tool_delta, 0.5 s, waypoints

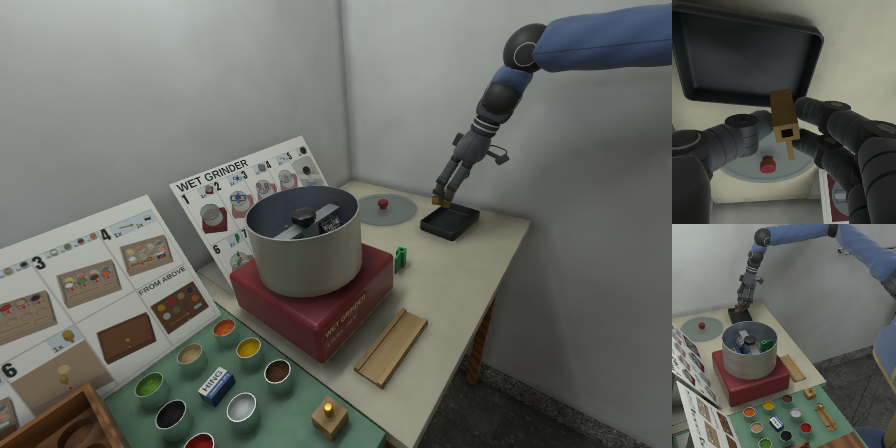R 273 382 773, -33 93 14, -63 -10 -77, 14, tips 0 -19 176, 15 17 178, -15 18 177. Base. Camera 1303, -5 51 86, 100 9 0

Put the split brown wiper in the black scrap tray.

R525454514500499499486t500502499i500498499m500499500 B500500500
